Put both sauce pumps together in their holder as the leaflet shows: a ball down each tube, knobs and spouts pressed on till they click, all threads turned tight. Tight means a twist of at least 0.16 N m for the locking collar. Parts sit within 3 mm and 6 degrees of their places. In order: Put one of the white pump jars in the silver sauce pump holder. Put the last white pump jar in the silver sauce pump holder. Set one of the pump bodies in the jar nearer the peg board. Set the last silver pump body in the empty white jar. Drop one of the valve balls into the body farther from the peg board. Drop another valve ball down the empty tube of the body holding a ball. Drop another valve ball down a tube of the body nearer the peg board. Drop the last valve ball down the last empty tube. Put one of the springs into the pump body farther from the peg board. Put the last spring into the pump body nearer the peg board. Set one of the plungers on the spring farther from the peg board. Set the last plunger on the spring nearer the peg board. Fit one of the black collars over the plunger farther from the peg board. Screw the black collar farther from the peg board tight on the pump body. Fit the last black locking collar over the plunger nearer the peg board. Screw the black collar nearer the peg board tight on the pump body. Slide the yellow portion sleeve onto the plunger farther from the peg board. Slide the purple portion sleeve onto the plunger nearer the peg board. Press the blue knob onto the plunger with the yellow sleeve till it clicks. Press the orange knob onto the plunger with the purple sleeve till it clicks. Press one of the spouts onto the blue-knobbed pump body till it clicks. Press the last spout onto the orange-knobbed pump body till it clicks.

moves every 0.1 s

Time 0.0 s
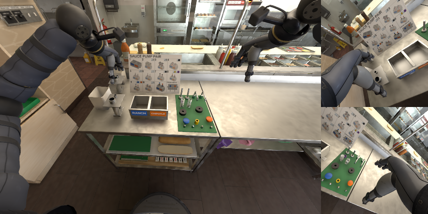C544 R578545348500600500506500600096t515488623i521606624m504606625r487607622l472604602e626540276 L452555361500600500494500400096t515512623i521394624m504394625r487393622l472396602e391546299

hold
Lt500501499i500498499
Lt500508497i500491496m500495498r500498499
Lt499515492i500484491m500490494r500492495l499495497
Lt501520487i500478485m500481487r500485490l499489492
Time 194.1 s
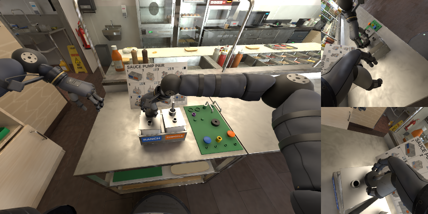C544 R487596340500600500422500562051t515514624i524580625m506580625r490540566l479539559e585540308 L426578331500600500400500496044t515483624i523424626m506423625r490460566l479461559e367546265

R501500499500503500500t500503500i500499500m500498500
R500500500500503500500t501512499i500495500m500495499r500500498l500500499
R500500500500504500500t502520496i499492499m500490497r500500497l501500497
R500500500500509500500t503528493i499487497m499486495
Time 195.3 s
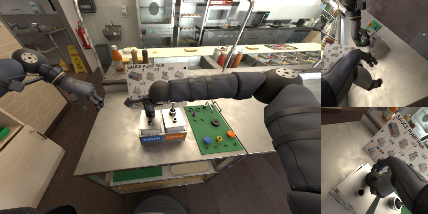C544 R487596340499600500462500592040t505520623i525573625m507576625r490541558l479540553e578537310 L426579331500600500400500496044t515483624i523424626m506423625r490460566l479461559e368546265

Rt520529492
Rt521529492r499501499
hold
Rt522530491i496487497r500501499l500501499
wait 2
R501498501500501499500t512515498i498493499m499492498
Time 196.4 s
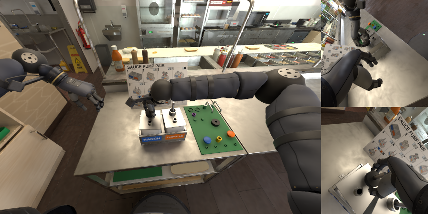C544 R488596341500600500458500591046t507517623i526576625m507579625r490542556l478541551e579537310 L426578331500600500400500496044t515483624i523424626m506423625r490460566l479461559e367546265

R501500500500499500500t500495500i499505500m500505500r500499502l501500502
Rt505496501i498504500m500501500r500499504l501500503
R499500499500499500500t506498501i498501500m500499500l500499503
Rt505501501r500499506l500499505
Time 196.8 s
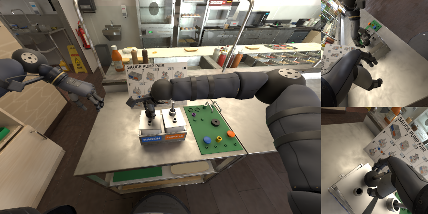C544 R488596341500600500457500590053t512512624i524580625m507581626r490541560l478540554e579537309 L426579331500600500400500496044t515483624i523424626m506423625r490460566l479461559e368546265

R500500500t503501500
Rt502501500r500499504l501499504
Rl501500502
Rt501500500r500500502
R500501500l500500501
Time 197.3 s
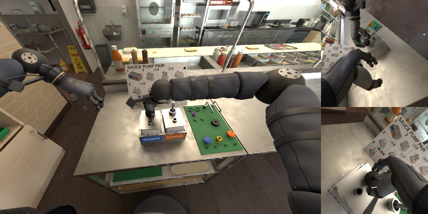C544 R488596341500600500457500590051t514514624i524580625m507580626r490540565l479539559e579538309 L426579331500600500400500496044t515483624i523424626m506423625r490460566l479461559e368546265

hold
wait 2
Rt500505500i500495500m500495500
hold
Ri500495500m500495500
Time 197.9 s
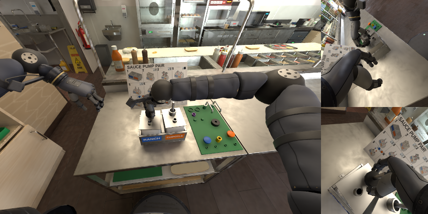C544 R488596341500600500457500590045t515516624i524576625m507577626r490540566l479539560e579538310 L426579331500600500400500496044t515483624i523424626m506423625r490460566l479461559e367546265

Rt501500500i499500500m500499500
Rt501510499i499496500m499495499r500500499l500500499
Rt502521496i499490499m499490497r500500497l501500497
Rt502529492i499486497m499486495
Rt502528493r500500497
R500499500500498500500t502529492i499485496m500484495r500500497l501500497
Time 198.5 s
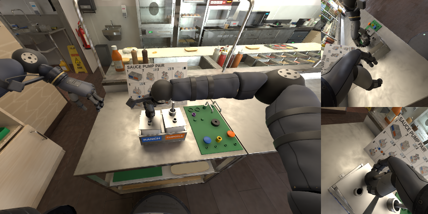C544 R488596341500600500457500590041t515519624i524575625m506576625r491540563l479539557e579538310 L426579331500600500400500496044t515483624i523424626m506423625r490460566l479461559e367546265

R500499500500495500500i498485497
R499499500500493500500m500485496r500500497e503499499
R499499499500492500500r499500497l500500498
R499499499500493500500t500528492i499486497m500486496l500500498
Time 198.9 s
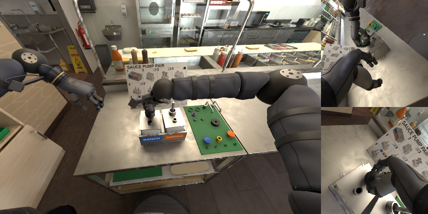C544 R487596341500600500449500586041t517519624i523575625m506575625r491540559l480539554e580538309 L426579331500600500400500496044t515483624i523424626m506423625r490460566l479461559e367546265

Rt499527493r499501498l500501498
Rt499525493m500487496
Rt498525494i499487498r500501499l500501499
Rt498524495m500488497r500501499l500501499
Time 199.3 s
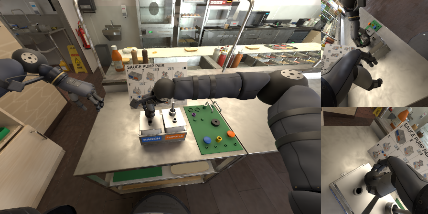C544 R487596340500600500446500584041t516518624i524575625m506575625r490540558l479540552e581538309 L426579331500600500400500496044t515483624i523424626m506423625r490460566l479461559e367546265

Rt498523495i499488498
Rt499522495i499489498r500501499l500501499
Rt499521495m500489497r500501499l500501499
Ri499490498
Rr500502499
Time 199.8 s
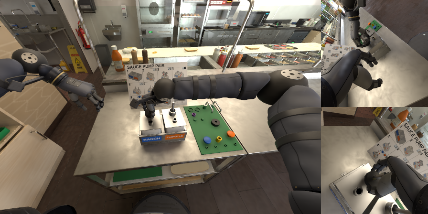C544 R487596340500600500446500584042t515518624i524574625m507575625r490542556l478542551e581538309 L426579331500600500400500496044t515483624i523424626m506423625r490460566l479461559e367546265

Rt499522495
Rt499523495i498489498m499488497
Rt499518497i499491499m500491498
Rt500506499i500497499m500497499
R501498500t500499500i500501500m500501500r500499500
Rt500498500i500502500m500502500
Rt500497500i500503500m500503500
Rt500496500i500504500m500504500
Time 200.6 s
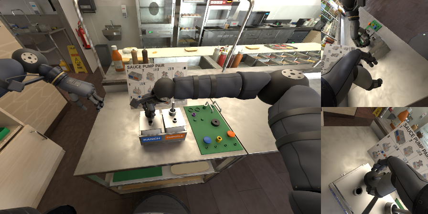C544 R487595341500600500446500584048t515515625i524577626m507578626r490542556l478542551e581538309 L426579331500600500400500496044t515483624i523424626m506423625r490460566l479461559e367546265

R500498499t500494500i500506500m500506500r500498503l500499504
R500490499t500496500m500504500r500498506l500499503
R501479500r500499505l501498506
R506468501500497500500i499501500r500500503l500500503e507481494
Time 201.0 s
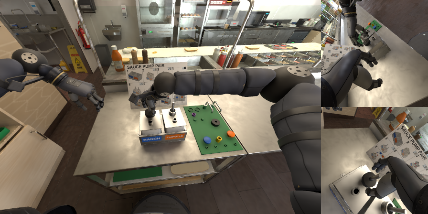C544 R488589340500600500445500584057t515511625i524583626m507583626r490541561l478540555e581535308 L426579331500600500400500496044t515483624i523424626m506423625r490460566l479461559e368546265

R513462501500493500500r500500502l500500503
R529470503500485500500r500500502l500500502
R545483505500477500500
R553492506500473501500r500500502
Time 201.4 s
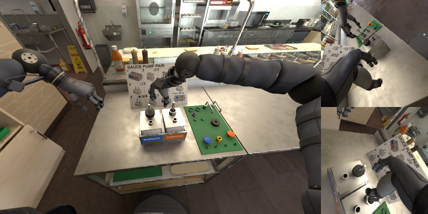C544 R503578342500600500425500567057t515510625i523583626m507583626r490541563l478540558e595532302 L426579331501600500400500496044t515483624i523424626m506423625r490460566l479461559e368546265

R553495505500473501500r500500502l500500501
R552496505500473500500
R551498506499473499500r500500502
R550506506499473499500l501499501e519516486
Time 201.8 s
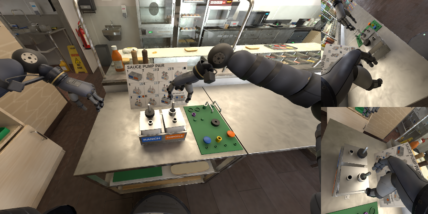C544 R523576344500600500407500536057t515510625i523583626m507583626r490540565l478540559e611541293 L426578331500600500400500496044t515483624i523424626m506423625r490460566l479461559e367546266

R549516505500474500500
R547524505500475500500
R545527505500476499500
R544528505500477499500
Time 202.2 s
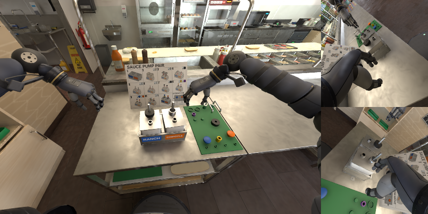C544 R546587347500600501400500494057t515510625i523583626m507583626r490540566l479539559e616550289 L426578331500600500400500496044t515483624i523424626m506423625r490460566l479461559e367546265

R543529505500477499500e500511500
R544529505500477499500e497510503
R544529505500477499500e495510504
R544529505500476499500e492508507
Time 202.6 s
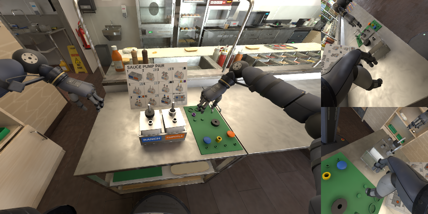C544 R566600349499600500408500460057t515510625i523583626m507583626r490540566l479539559e615555289 L426579331500600500400500496044t515483624i523424626m506423625r490460566l479461559e367546265

R544529505500476499500e490508508
R543529505500477499500e488508509
R540529504500479499500e486506513
R530530503500484499500
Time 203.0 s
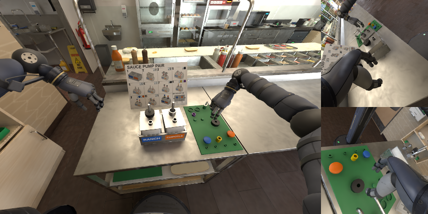C544 R584613350499600500426499433057t515510625i523583626m507583626r490540566l479539559e611558293 L426578331500600500400500496044t515483624i523424626m506423625r490460566l479461559e367546265

R519531502500489498500
R509527502
R503520501
R500511500
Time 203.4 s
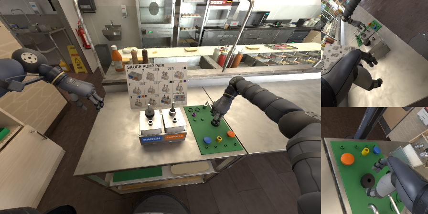C544 R588623351500600500431500428057t515510625i523583626m507583626r490540566l479539559e607563295 L426579331500600500400500496044t515483624i523424626m506423625r490460566l479461559e367546265

R500503500501499500500
hold
R500500500500500500500
hold
R500501500
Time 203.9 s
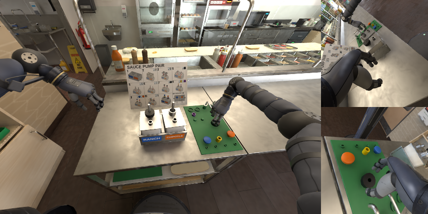C544 R588624351500600500431500427057t515510625i523583626m507583626r490540566l479539559e607564296 L426578331500600500400500496044t515483624i523424626m506423625r490460566l479461559e367546265

R500507500
R500513500
R500515500
R500514500
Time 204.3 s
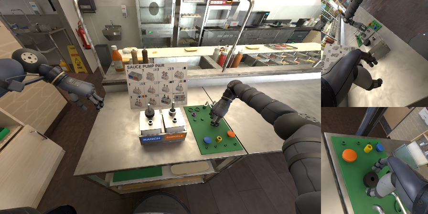C544 R588629351500600500431500427057t515510625i523583626m507583626r490540566l479539559e605566296 L426578331500600500400500496044t515483624i523424626m506423625r490460566l479461559e367546265

R500508500
hold
hold
Rt500504500i500496500m500495500
Rt500512500i500488500m500488500
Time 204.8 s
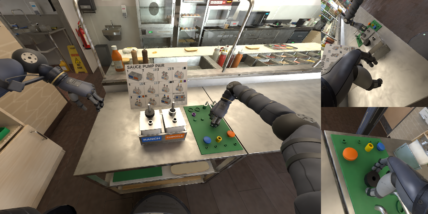C544 R588630351500600500431500427054t515512625i523581626m507581626r490540566l479539559e605567296 L426578331500600500400500496044t515483624i523424626m506423625r490460566l479461559e367546265

Rm500487500
Rt500511500i500493500m500494500
R500500500t500505499i500498499m500497498
Rt501517497i499493498m499493497r500500498l500500498
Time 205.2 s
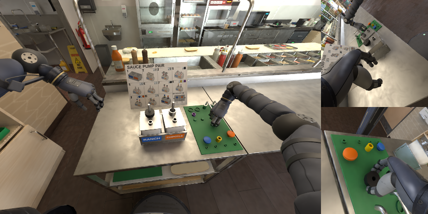C544 R588630351500600500431500427044t515516625i524575626m507575626r490540566l479539559e605567296 L426578331500600500400500496044t515483624i523424626m506423625r490460566l479461559e367546265

Rt502527493i499487497m499487495r500500497
Rt502529492i499486497m499486495l501500497
R500498500t502530492i499484497m500484495r500500497
R500490500t502529492r500500497l501501497
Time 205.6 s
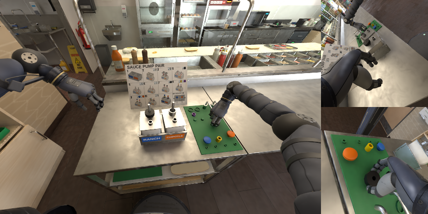C544 R588630351500600500431500427042t515518624i524574625m506575625r491540562l479539556e605567296 L426578331500600500400500496044t515483624i523424626m506423625r490460566l479461559e367546265

R499480500
R496469499500501500500r499500497l500500498
R491460499500502500500r499500497l500500498e509481497
R479460498500505500500e509481496
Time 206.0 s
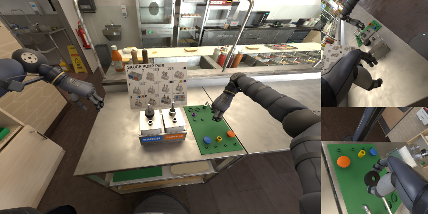C544 R584615351500600500429500429042t515517624i524574625m507574625r490540559l479540553e608561295 L426578331500600500400500496044t515483624i523424626m506423625r490460566l479461559e367546265

R467465496500509500500
R461470495499510500500m499485496r500501498l500501498
R458471496500510501500
R457472496500511501500
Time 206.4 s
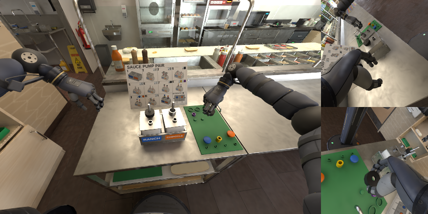C544 R567601349500600500420500441041t515518624i524574625m506574625r490541557l479541552e610556294 L426578331500600500400500496044t515483624i523424626m506423625r490460566l479461559e367546265

R458472496500511500500e499489501
R458472496500510500500r500502499l500501499e496486504
R458472495500510501500
R457473495500511501500
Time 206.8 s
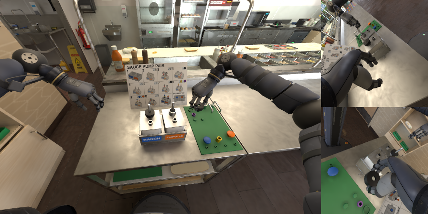C544 R548589347500600500411501454041t515518624i524574625m506574625r490542556l478542551e609552295 L426579331500600500400500496044t515483624i523424626m506423625r490460566l479461559e368546265

R458473496500511501500
R458473496500511501500
R457474495500511500500e487486509
R457480495500510500500e485486509
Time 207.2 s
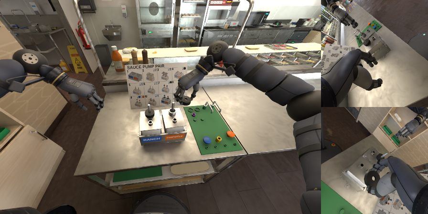C544 R529578345501600500405501470041t515518624i524574625m506574625r490543556l478542551e603547299 L426579331500600500400500496044t515483624i523424626m506423625r490460566l479461559e367546265

R460488496500510501500e485489509
R469496497500508501500
R480501498500505501500
R492503499
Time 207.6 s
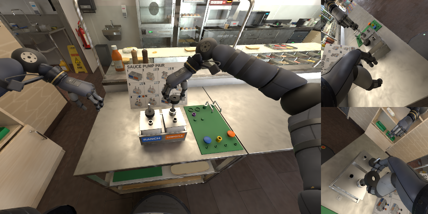C544 R517576344500600500402500480041t515518624i524574625m506574625r490543556l478542551e598543302 L426578331500600500400500496044t515483624i523424626m506423625r490460566l479461559e368546265

hold
R500500500
hold
hold
hold
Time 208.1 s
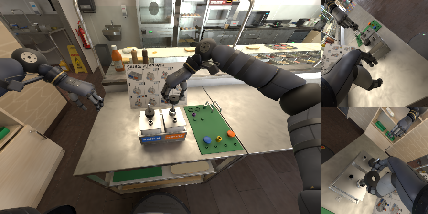C544 R517576344500600500402500480041t515518624i524574625m506574625r490543556l478542551e598544302 L426578331500600500400500496044t515483624i523424626m506423625r490460566l479461559e368546265

R501505500i497484496
R501510500
R500512501
R500511501499500499500
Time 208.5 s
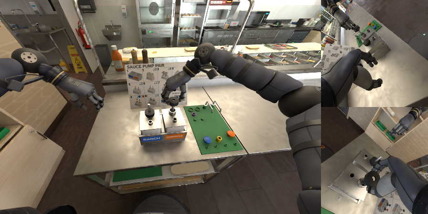C544 R517580344500600500402500480042t516517624i523574625m506574625r490543556l478542551e598546302 L426578331500600500400500496044t515483624i523424626m506423625r490460566l479461559e367546265

R500510500
R500510500500499500500
R500510500500494501500
R500511500500487500500
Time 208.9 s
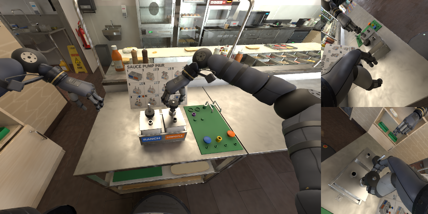C544 R517585344500600499404500473042t516517624i523574625m506574625r490543556l478542551e597548303 L426578331500600500400500496044t515483624i523424626m506423625r490460566l479461559e367546266

R500511500500479500500e484504509
R500510500500473500500e478502511
R500509500500470500500
R500509499500471500500
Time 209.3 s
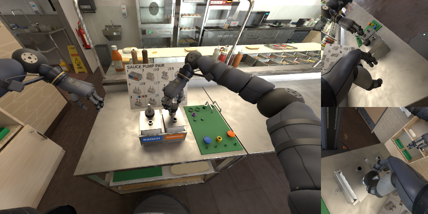C544 R517590344500600499423499437042t516517624i523574625m506574625r490543556l478542551e589551307 L426579331500600500400500496044t515483624i523424626m506423625r490460566l479461559e368546265

R500507499500476500500
R500505499500483499500
R500504500500494499500
R500504500500504500500
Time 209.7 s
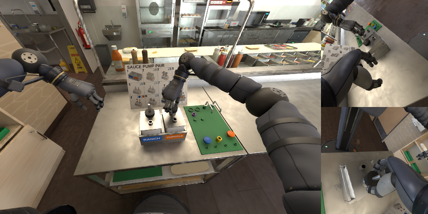C544 R517592344501600499435500424042t516517624i523574625m506574625r490543556l478542551e582552310 L426579331500600500400500496044t515483624i523424626m506423625r490460566l479461559e368546265

R501504500500510500500
R501504500500513500500
R500504500500516500500e516500494
R500504499500519500500
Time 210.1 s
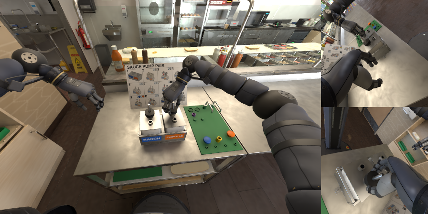C544 R517594344501600499421500439042t516517624i523574625m506574625r490543556l478542551e587553308 L426578331500600500400500496044t515483624i523424626m506423625r490460566l479461559e367546265

R500502499500523500500t501530492m501486496
R500501500500527500500
R500501500500536500500e532496483
R501501500500546500500
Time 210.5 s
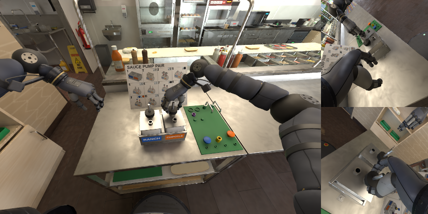C544 R517595344501600499401500484042t514517624i523574625m507574626r490543556l478542551e598553303 L426579331500600500400500496044t515483624i523424626m506423625r490460566l479461559e367546265

R501500500500547500500
R501500500501543501500e523480484
R500501500501541501500
R501501500500540500500
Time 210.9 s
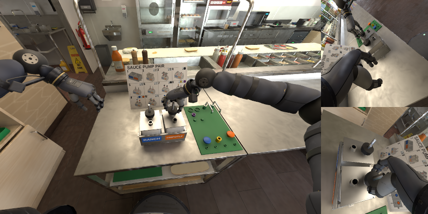C544 R517595344499600499412500548042t513517624i523574625m507575626r490543556l478542551e608546296 L426579331500600500400500496044t515483624i523424626m506423625r490460566l479461559e367546265

R500501500500539500500e501489498
R500501500500539500500t505530492m499485495
R501500500500541500500
R501501500500544500500
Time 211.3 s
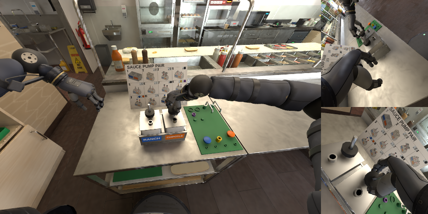C544 R517595344498600500456500590042t514517624i523574625m506574626r490543556l478542551e607541296 L426578331500600500400500496044t515483624i523424626m506423625r490460566l479461559e367546265

R500501500500548500500
R500501500499551499500
R500501500499552499500
R500501500500552499500e452498521
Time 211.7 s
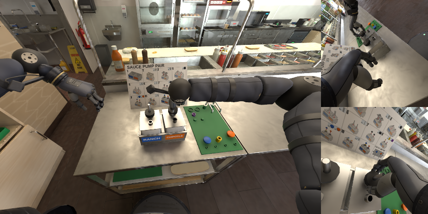C544 R517595345498600500530500595042t514517624i523574625m506574625r490543556l478542551e592540305 L426578331500600500400500496044t515483624i523424626m506423625r490460566l479461559e367546265

R500501499500552499500e451485516
R500501499499548499500e452472510
R499500499499538498500e459473505
R499500499499526498500e471482502
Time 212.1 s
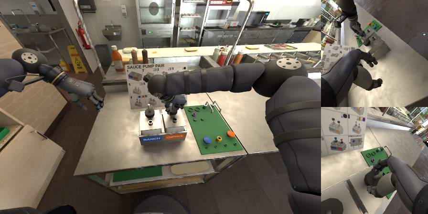C544 R517595345499600502581500558042t514517624i523574625m506574625r490543556l478542551e574531309 L426579331500600500400500496044t515483624i523424626m506423625r490460566l479461559e368546265

R500500499499513499500
R500500499
hold
R500500499500500500500
hold
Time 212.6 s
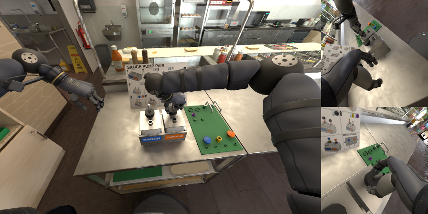C544 R517595344500600501585500552042t515517624i523574625m506574625r490543556l478542551e571529310 L426579331500600500400500496044t515483624i523424626m506423625r490460566l479461559e367546265

hold
R500500499499502500500t502518497i499490499m500491498
R500499499499503500500t500503500i500498500m500498500
R500499499499503499500t500499500i500501500m500501500
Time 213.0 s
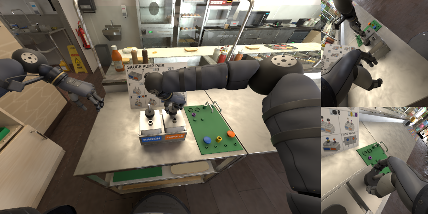C544 R517595344500600500587500550044t515516625i523575626m506575626r490543556l478542551e570529310 L426579331500600500400500496044t515483624i523424626m506423625r490460566l479461559e367546265

R499500499500503499500t500498500i500502500m500502500
R500500499500501500500t500497500i500503500m500503500
R500499499500497500500t500496500i500504500m500504500r500499501l500499501
R500499499500487500500t500497500i500504500r500497503l501497503e508494497
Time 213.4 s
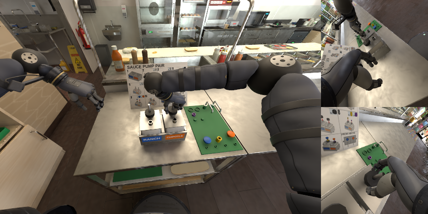C544 R517595344500600500585500553051t515513625i524579626m506579626r490542556l478541551e570529310 L426579331500600500400500496044t515483624i523424626m506423625r490460566l479461559e368546265

R501500500500477500500t500499500r500498506l500499504
R501500500500465500500t500501500i500500499l500499503
R501500500500454501500i500499500r500500503l500500506e537493488
R501499500500450501500m500499499r500500502l501499504
